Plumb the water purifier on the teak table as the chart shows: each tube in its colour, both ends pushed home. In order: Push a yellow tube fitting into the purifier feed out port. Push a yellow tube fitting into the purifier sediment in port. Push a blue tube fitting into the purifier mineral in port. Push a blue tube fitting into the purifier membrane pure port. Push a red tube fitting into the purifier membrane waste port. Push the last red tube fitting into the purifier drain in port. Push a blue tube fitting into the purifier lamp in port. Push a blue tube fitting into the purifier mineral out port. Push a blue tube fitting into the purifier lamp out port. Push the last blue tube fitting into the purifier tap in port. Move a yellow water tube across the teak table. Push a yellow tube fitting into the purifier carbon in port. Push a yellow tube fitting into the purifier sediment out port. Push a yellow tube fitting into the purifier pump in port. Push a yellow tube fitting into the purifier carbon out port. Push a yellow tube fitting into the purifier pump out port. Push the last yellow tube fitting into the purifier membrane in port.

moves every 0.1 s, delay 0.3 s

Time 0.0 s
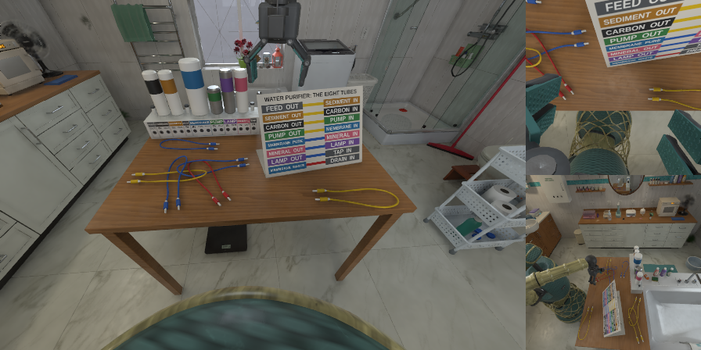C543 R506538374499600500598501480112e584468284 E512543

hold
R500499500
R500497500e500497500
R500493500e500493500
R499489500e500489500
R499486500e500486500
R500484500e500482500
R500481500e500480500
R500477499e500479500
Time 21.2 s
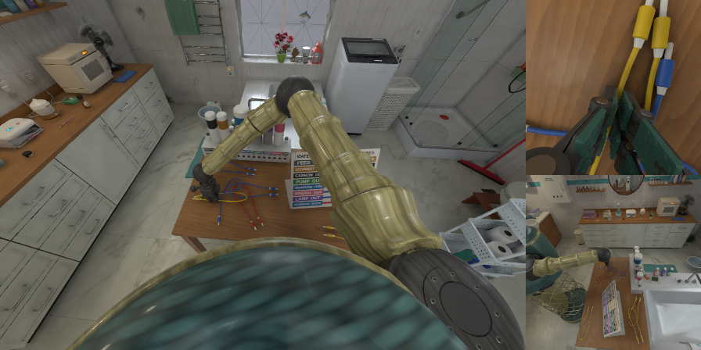C552 R433712371498600500507500600005e522573379 E482552

R501497484500488500500e500499500
R501505487499490500500
R500510493499494500521
R500508496500497500500
hold
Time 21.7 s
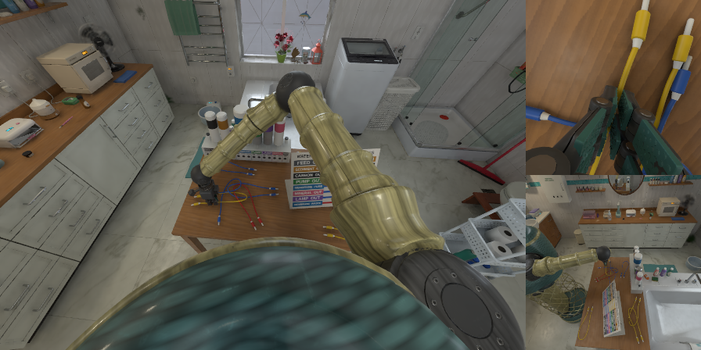C552 R433710365498600500491500600005e522572380 E482552

hold
R500498500500500500504
R499493500
R497486500500500500504
R488483499
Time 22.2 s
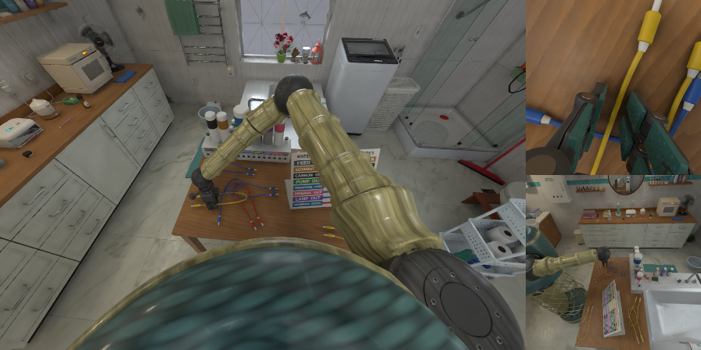C552 R433711364498600500488500599030e521572379 E482552

R478483499e491497498
R471488498500500501500e487502497
R471493499500500501504
R476495498
R483494500
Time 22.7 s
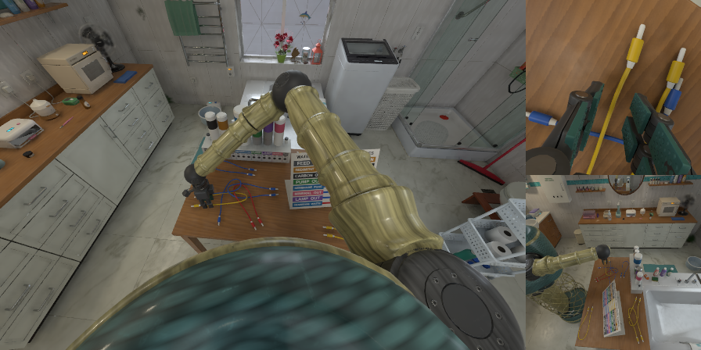C552 R425705363497600500488500599034e517570378 E482552

R492497499
hold
R499500500
hold
hold
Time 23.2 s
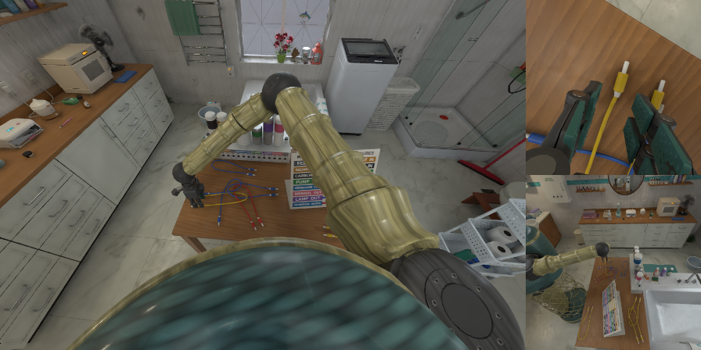C552 R417702363497600500488500599038e512570377 E482552

R501500500
R500505501500500500488
R496514502500499500500e496513499
R495520502500498500500e495519499
R497521501
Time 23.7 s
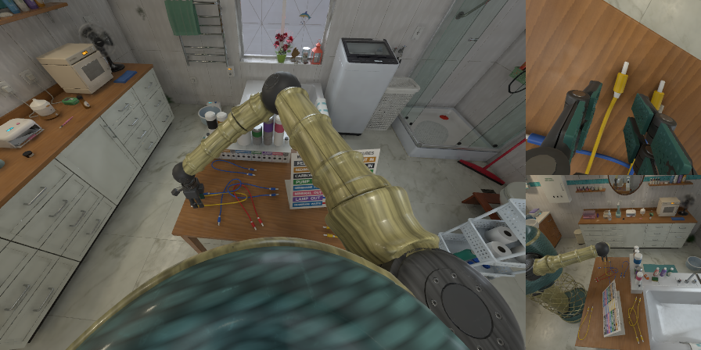C552 R417703363497600500488500599035e511570377 E482552

R499517500
R501511498
R500503500
hold
R500502500
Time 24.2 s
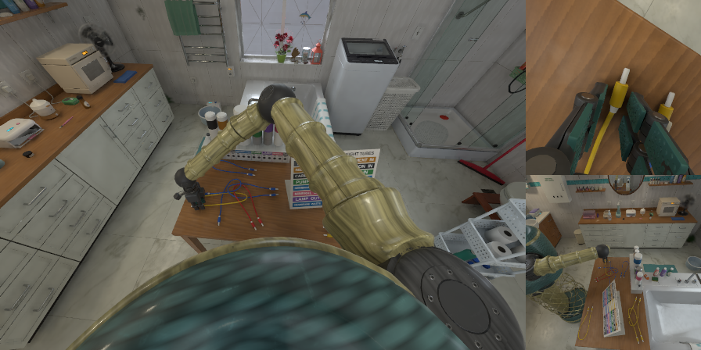C552 R416712363497600500486500599026e509578376 E482552

R500502500500500500473
hold
hold
hold
hold
hold
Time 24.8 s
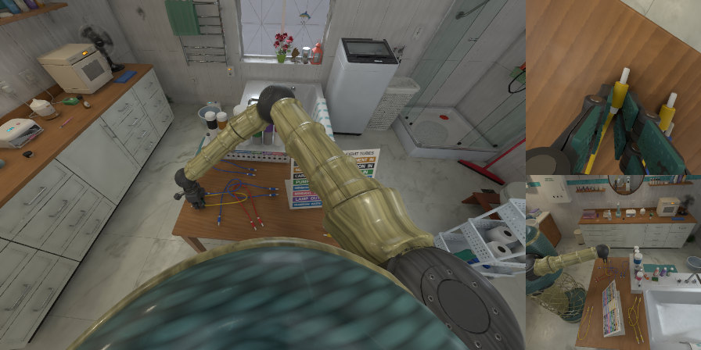C552 R416712363498600499486501599012e508578376 E482552

R501490501
R503477501
R509462501e518474505
R516453501e526468506
R522450502499501500500e530462505
R523450502e531461503
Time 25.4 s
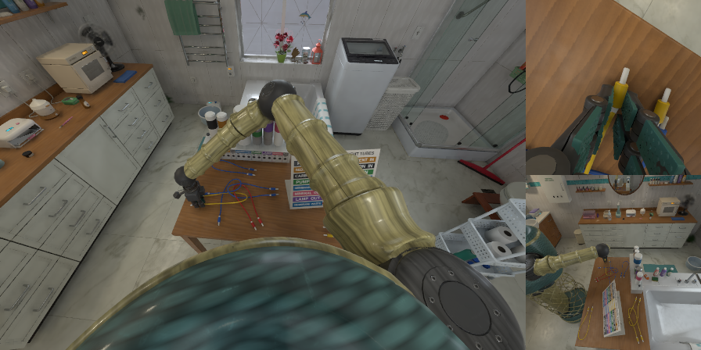C552 R417706363497600500486500599012e512571377 E482552

R524450502499501499500e534464502
R526450503500502499500e535464500
R527450502e536464498
R527450502499501499500e536465496
R526451503499502499500e536467494
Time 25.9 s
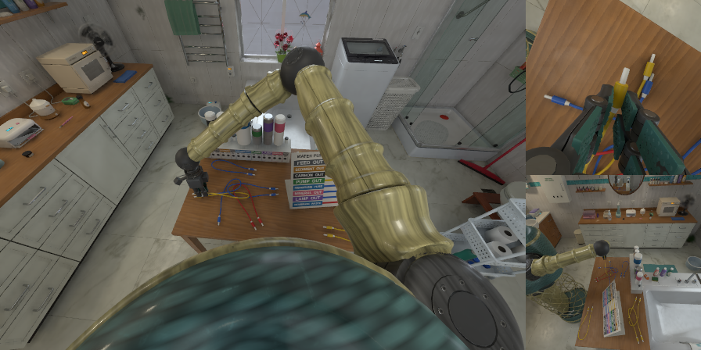C552 R429679365497600500488500599012e530550378 E482552

R526450503e537469492
R526450502499501499500e538470491
R526450502499501499500e538473490
R526450502500502499500e537474488
R525450502e537474486
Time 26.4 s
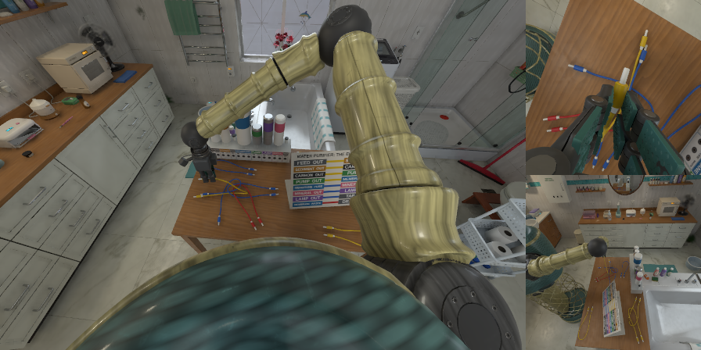C552 R443651366496600500490499600012e551531375 E482552

R525450502499501499500e536476485
R526450502499501499500e536478484
R526450502499502499500e536480483
R526449503e535482482
R526451502500501499500e534484481
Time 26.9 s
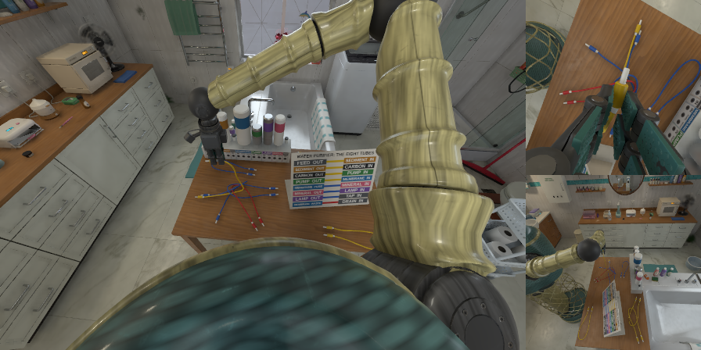C552 R457625368496600500493500600012e572518367 E482552

R525450502500502499500e533484480
R524450505499503499500e529486481
R521452512499504499500e524488483
R510465526500509499500e507491491
R498478538500513499500e492493499
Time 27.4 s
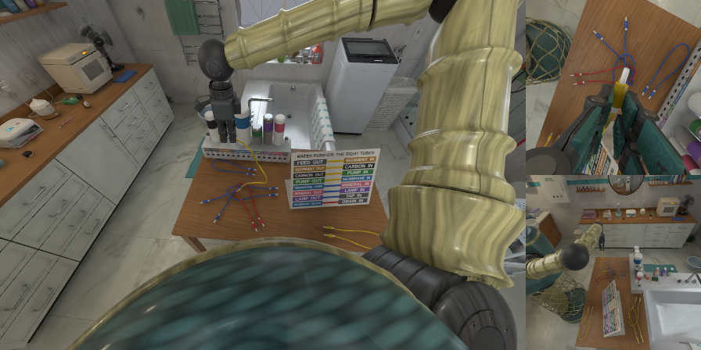C552 R471597370496600500496499600012e591509357 E482552

R494490528500510499500e489496502
R496498510500504499500
hold
hold
hold
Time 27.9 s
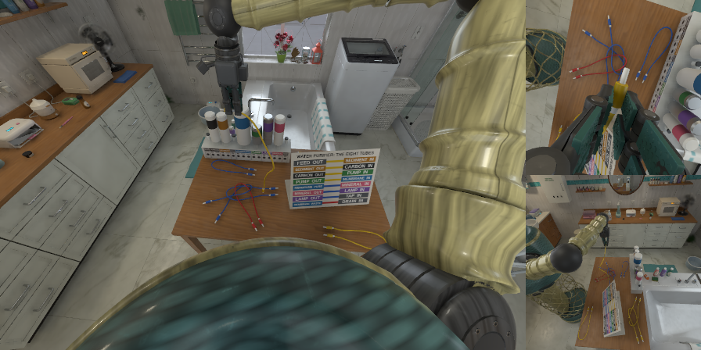C552 R474584382497600500511501599012e591507355 E482552

R499500501
R497500501
R497500500
hold
R500500500
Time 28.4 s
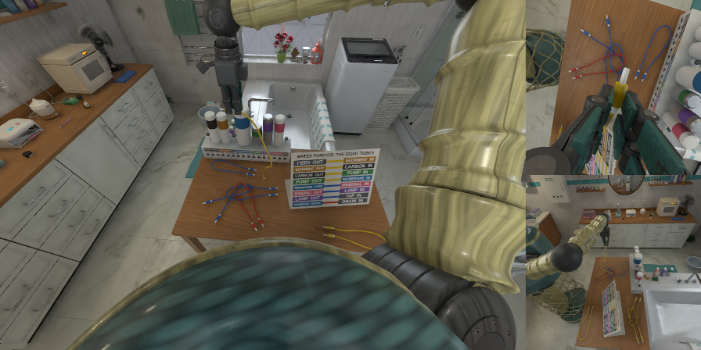C552 R474584382497600500511500599012e591506355 E482552

hold
R500499500
hold
hold
R490508518500508500500
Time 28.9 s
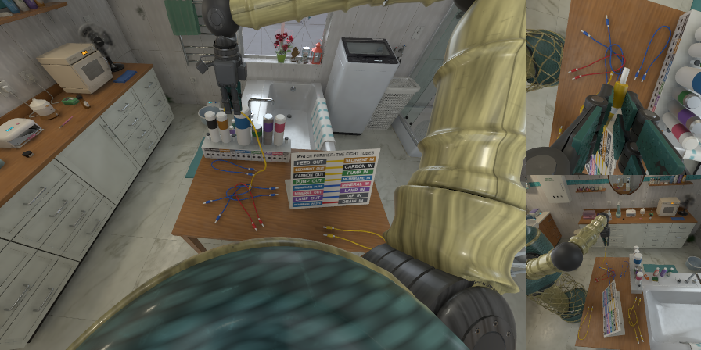C552 R473584382497600500511500599012e590506355 E482552

R479518536500516499500e470504513
R473529538500519499500e463508517
R472537530501519500500e464510516
R473541522502518500500e464512516
R475544516501518500500e464514515
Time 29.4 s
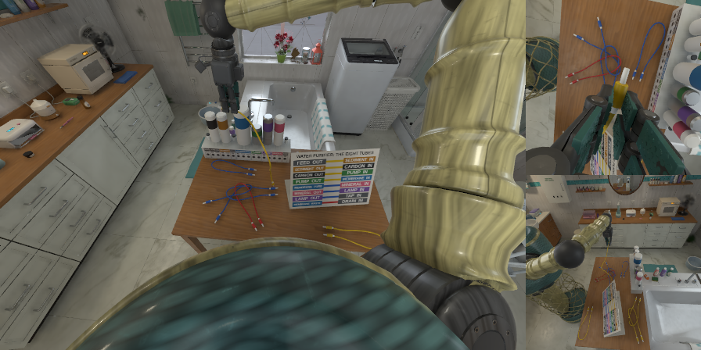C552 R468589392498600499526501596012e579508360 E482552

R474547514501518500500e464515514
R473548515501518500500e464518514
R474548515501518500500
R474547514500518501500
R473547513500518501500e463524511
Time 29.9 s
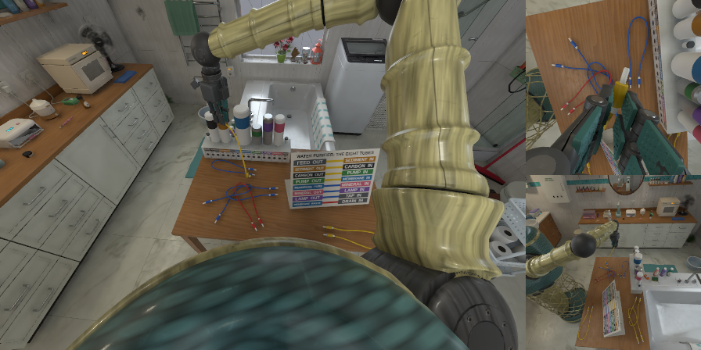C552 R453613403500600500558500582012e559517368 E482552

R475547514501517500500e464528511
R475548515501517500500e464529509
R474547515501518501500e463530508
R474547514500518500500e463532506
R474548514500518500500e463534504
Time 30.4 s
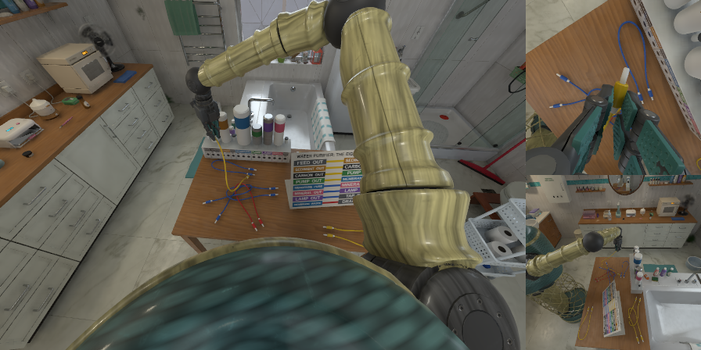C552 R440639411501600499581500558012e539530374 E482552

R474548514501518501500e464536503
R474548514501518501500e465538501
R474547514501518501500e463542500
R474547514501518500500e464545497
R475547514501517500500
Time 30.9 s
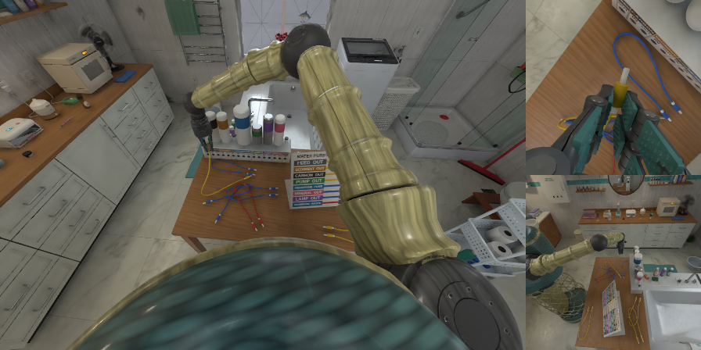C552 R426665419501600498596500528012e518550376 E482552

R478548515501515501500
R484545516501511501500
R490541516501508501500
R496532513
R499524510501501500500e492530494
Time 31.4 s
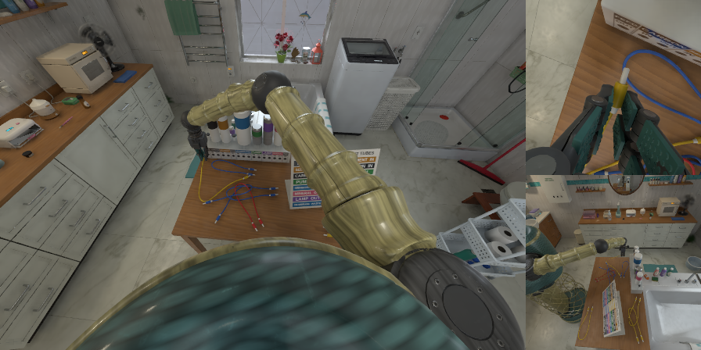C552 R413691427500600498600500498012e500576372 E482552

R500512506
hold
R500499500
hold
hold
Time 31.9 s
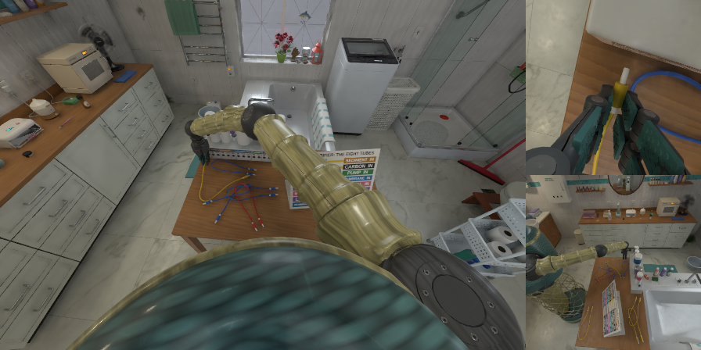C552 R411704433500600498600500493012e495589369 E482552

hold
hold
R500499499
R501499499
hold
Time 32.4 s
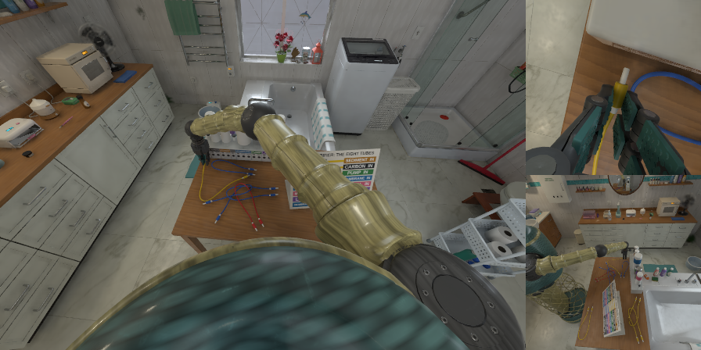C552 R411704433500600498600500493012e495589370 E482552

hold
hold
R498500503
R497500506500501500500
R497500507
R497500508
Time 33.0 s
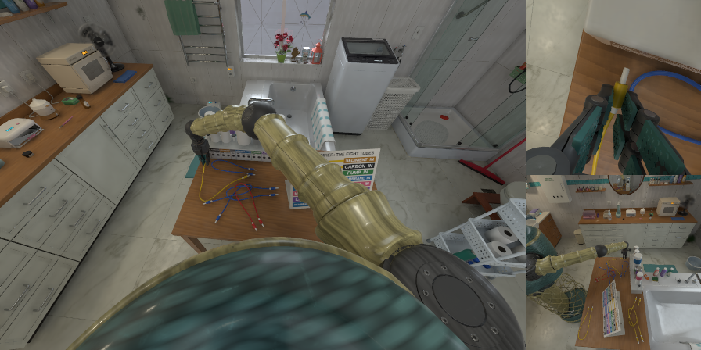C552 R411704433500600498600500493012e495589369 E482552

R499499510
R500500511
R501500515
R502499518
R502500514
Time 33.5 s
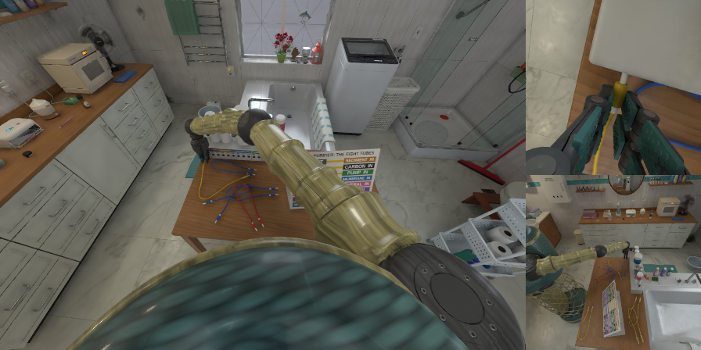C552 R410704437500600498600500492012e491595367 E482552

hold
hold
hold
R501500505
R500501498
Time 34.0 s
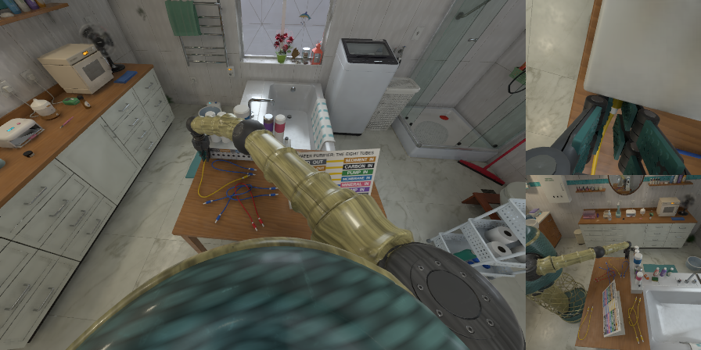C552 R410704441500600497600499492012e488600365 E482552

R501500502
R501500508
hold
hold
R502500509
